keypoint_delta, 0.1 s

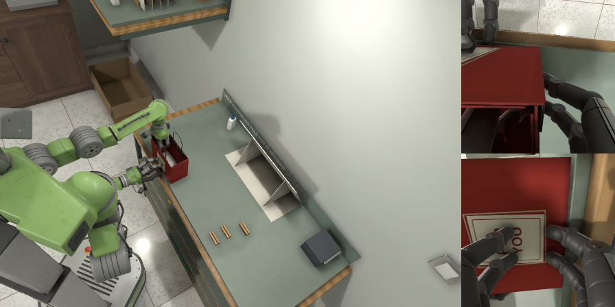R -160 1250 766, 81 8 58, -7 100 -4, 36, tips 18 -35 147, 18 17 148, -18 17 148, -18 -34 147. L -159 1217 876, 0 100 0, -59 0 81, 0, tips 19 6 146, 18 -7 146, -18 -7 146, -18 6 146. Base. Camera 2108, 12 81 57, 99 -15 0

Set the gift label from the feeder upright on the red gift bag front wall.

R498499498501495499500504499t500501500i500504500m500503499r500498500 L499503499500500500500500500t500479488i500532479m500530481r500470481 B500500500
